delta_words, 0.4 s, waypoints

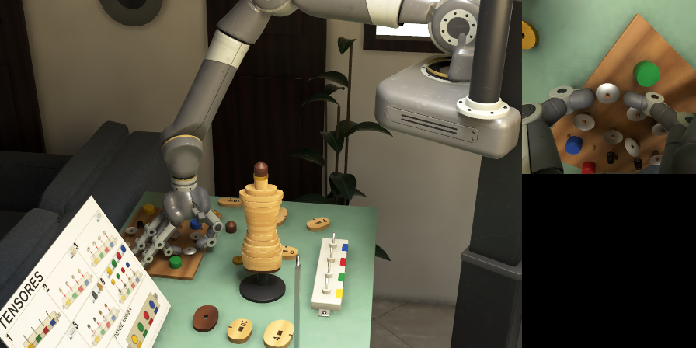R -184 960 1491, 0 100 0, -91 0 -41, 36, tips 0 -31 157, 30 125 157, 0 28 160, -30 125 157. Base. Camera 981, -1 45 89, 100 1 0

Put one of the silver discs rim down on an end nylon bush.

R right 1 down 1 cw 1 close 14t500506500i500500500m500491500 B500500500
